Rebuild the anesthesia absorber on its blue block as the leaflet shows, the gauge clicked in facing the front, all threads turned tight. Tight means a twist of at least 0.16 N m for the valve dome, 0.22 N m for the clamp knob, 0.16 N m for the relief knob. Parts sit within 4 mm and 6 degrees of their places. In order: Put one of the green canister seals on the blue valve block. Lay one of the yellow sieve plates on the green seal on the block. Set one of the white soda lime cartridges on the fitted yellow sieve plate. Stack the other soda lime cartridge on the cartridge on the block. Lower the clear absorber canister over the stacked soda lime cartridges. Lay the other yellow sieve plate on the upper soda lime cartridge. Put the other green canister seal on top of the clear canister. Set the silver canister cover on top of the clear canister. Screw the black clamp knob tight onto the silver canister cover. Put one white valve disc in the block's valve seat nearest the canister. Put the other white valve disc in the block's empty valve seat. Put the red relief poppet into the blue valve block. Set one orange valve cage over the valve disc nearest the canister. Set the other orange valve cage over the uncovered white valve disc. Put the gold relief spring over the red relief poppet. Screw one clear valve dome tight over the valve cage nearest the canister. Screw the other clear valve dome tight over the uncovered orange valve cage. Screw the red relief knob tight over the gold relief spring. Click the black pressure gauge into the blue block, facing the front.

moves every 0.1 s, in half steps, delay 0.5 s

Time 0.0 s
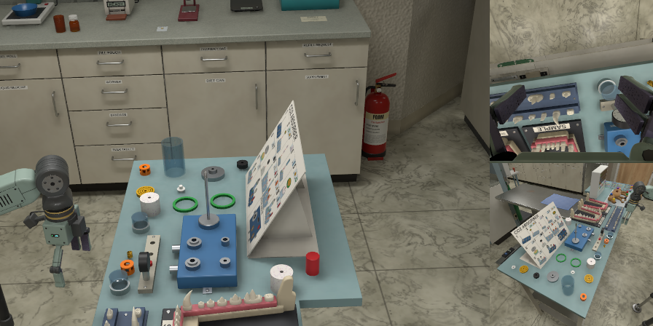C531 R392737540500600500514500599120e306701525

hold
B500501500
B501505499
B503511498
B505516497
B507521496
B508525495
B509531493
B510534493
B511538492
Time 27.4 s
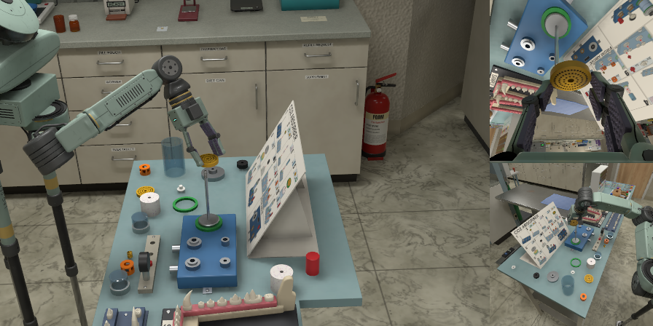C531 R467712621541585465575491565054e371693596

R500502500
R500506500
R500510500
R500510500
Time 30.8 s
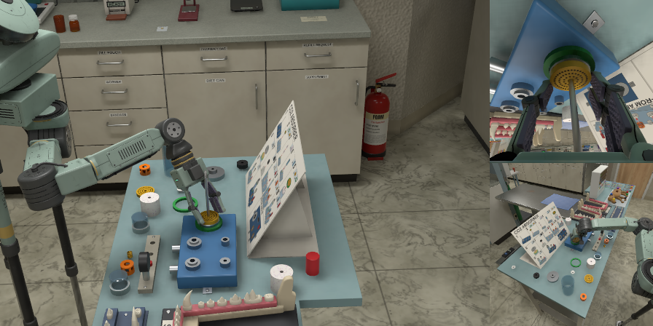C531 R465754617540584465575491565054e366713588

R492484507
R485466514
R476450519e493480502
R473442522
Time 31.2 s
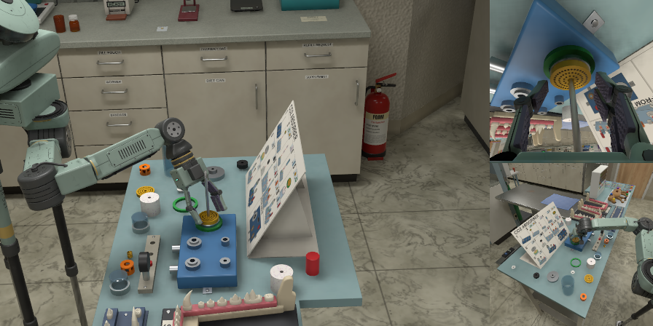C531 R465754617540584465575491565067e366713588

R481428516502498501500
R496418502500496503500
R526418472499494504500
R556432442499492504500
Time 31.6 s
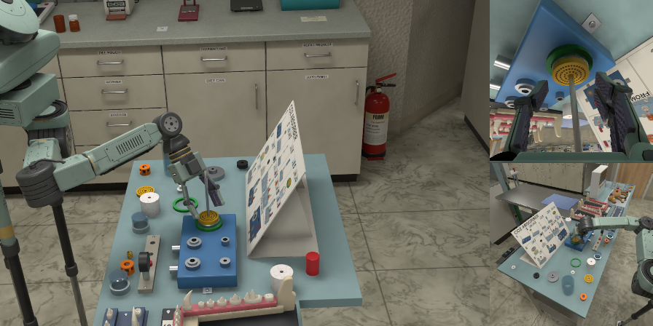C531 R463750618541584465575491565067e365711589

R576452420501490506500
R584470408499492504508
R586488407499492504500e550508513
R586500402498492503500e556514515
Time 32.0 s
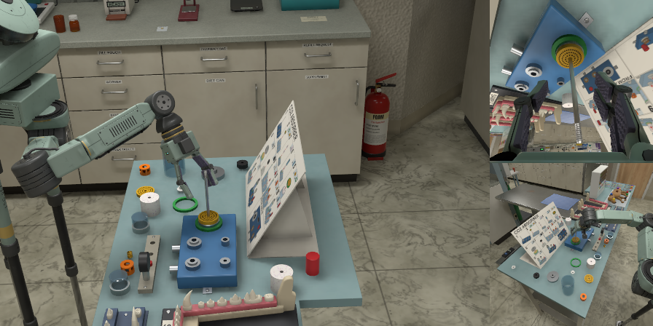C531 R461734620541585466574492567067e364704590

R583514400499492502500
R580522400499492502500
R576534402498492503500
R575546404496492502500
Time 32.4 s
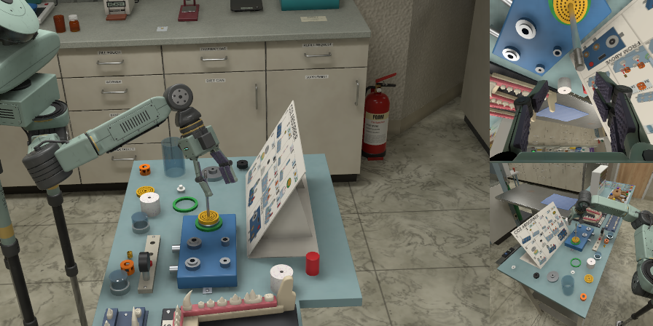C531 R476725604539587469570495571067e371700593

R566566412496492502500
R553580427498492503500
R537586448498494503500
R523582470496494502500
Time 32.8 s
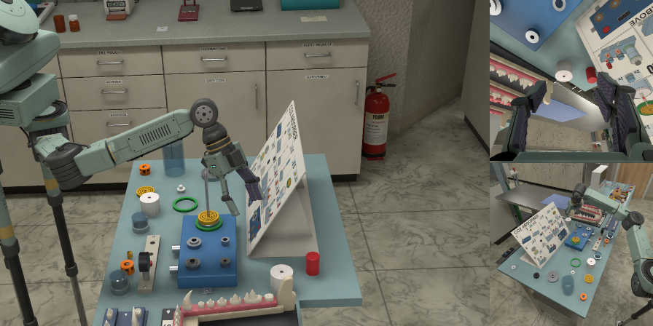C531 R493727584538588472566496575075e383703597

R510562487
R502544497
R500522500
hold
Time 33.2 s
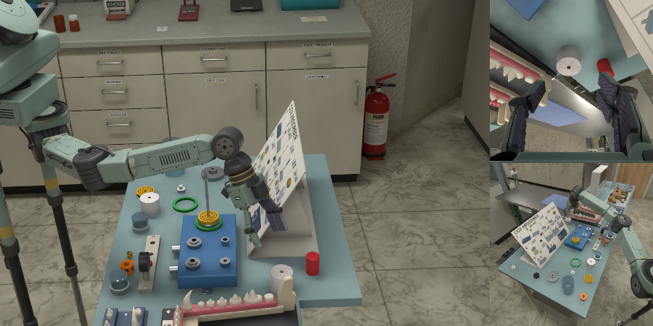C531 R506741567536589474561499579075e397709603

hold
hold
R506516495
R512530491
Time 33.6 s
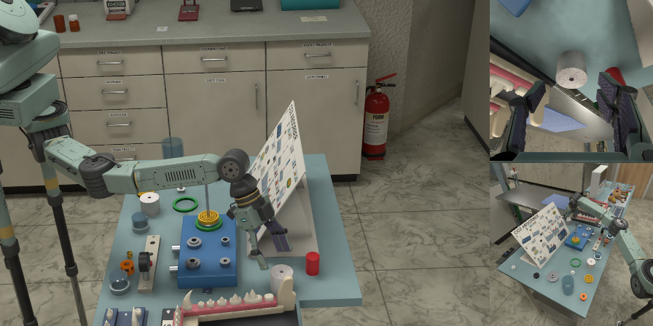C531 R508752565537589473560500580075e399715604

R516538489
R513532490500498500500
R510528493
R508522493
R506512495
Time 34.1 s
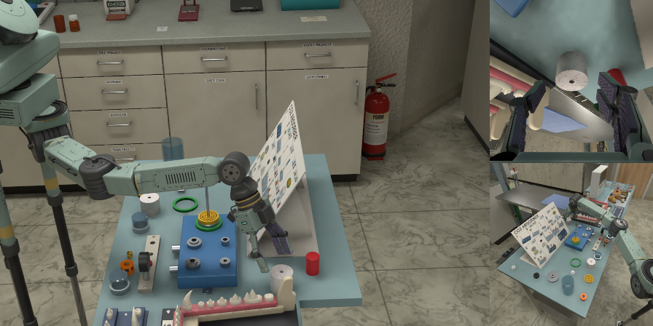C531 R508755564537589473560500580075e399716603

hold
hold
R499500502500500500475
hold
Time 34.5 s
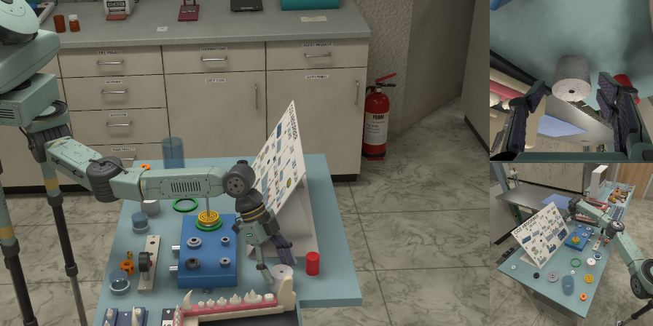C531 R511761562537589473559500581075e403719606

hold
hold
hold
hold
hold
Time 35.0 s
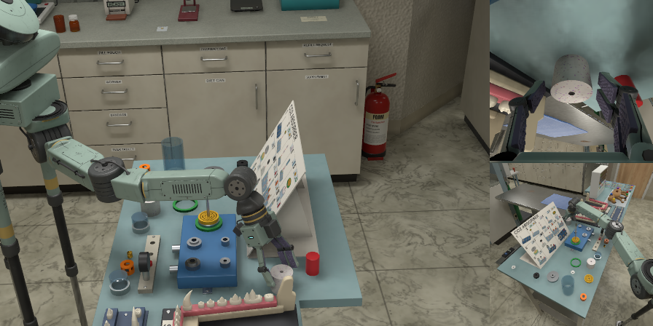C531 R511762562537589473559500581075e404720606

hold
hold
hold
R499480502
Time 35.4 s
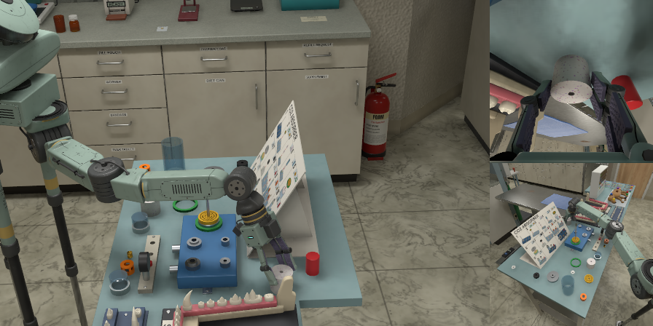C531 R511762562537589473559500581056e404720606

R495454506
R480422523
R467402540
R453396552e451456473
R449398561
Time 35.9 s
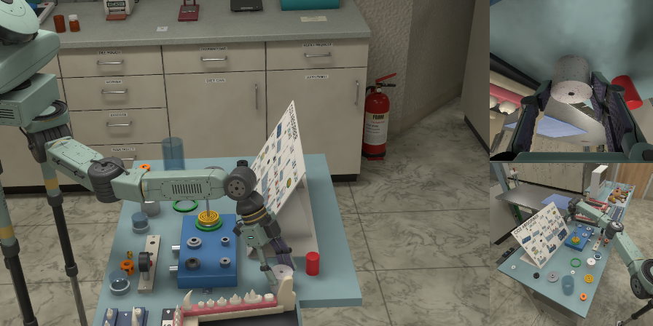C531 R511762562537589473559500581056e404720606

R440404570
R435410576
R431418581
R428424586
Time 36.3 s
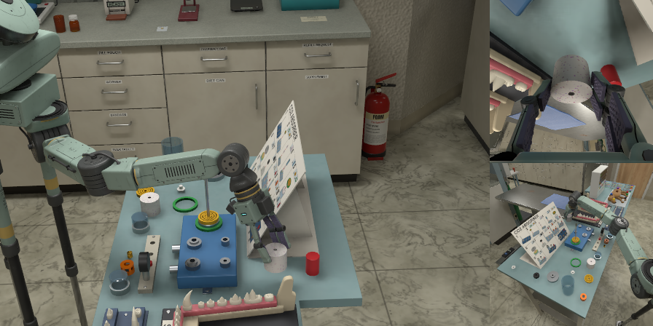C531 R507746568537589473559500581056e399713604

R426432587
R425436589e459468494
R423440592
R425448589
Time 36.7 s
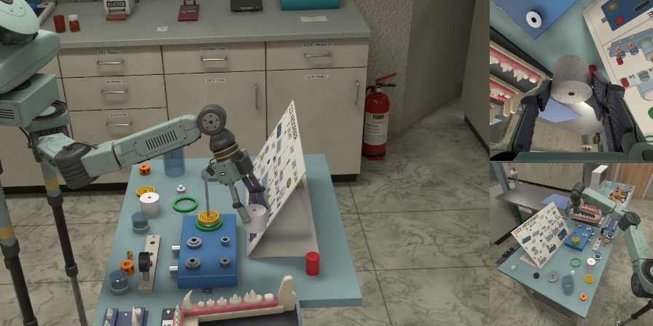C531 R494726582537589473559500581056e388704599

R431458581
R445474566
R463496545
R479512524
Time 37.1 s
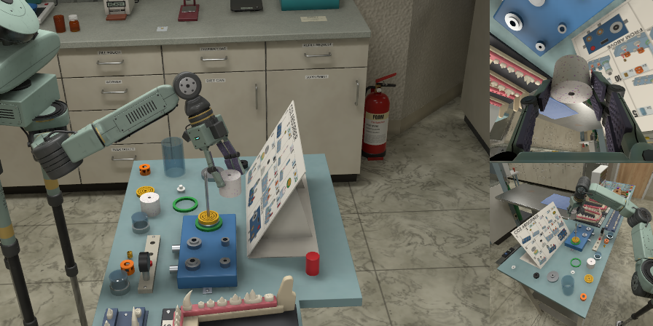C531 R479712601537589473559500581056e377696597

R491512508
hold
hold
hold
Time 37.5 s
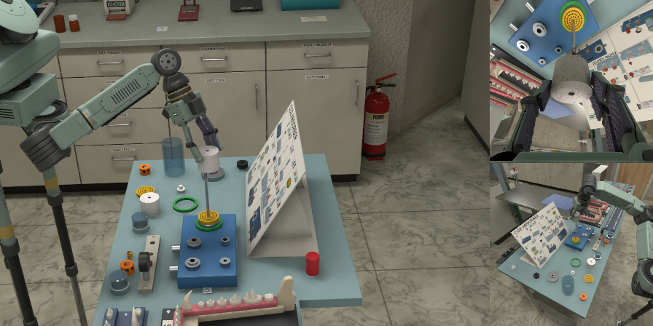C531 R466705616537589473559500581056e370690597

R502502501
R502506501
R502508501
R500508500
R498508499
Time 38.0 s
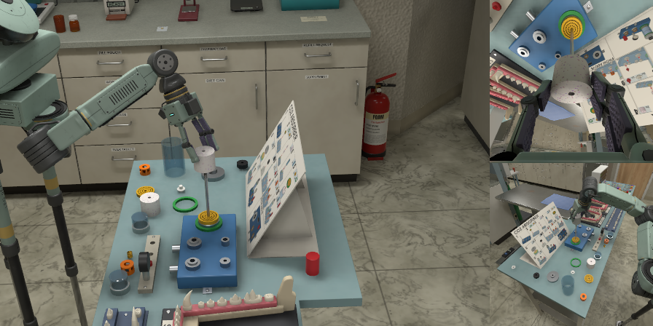C531 R464707618537589473559500581056e369691596

R498508499
R500508500
R500508500
R500506500
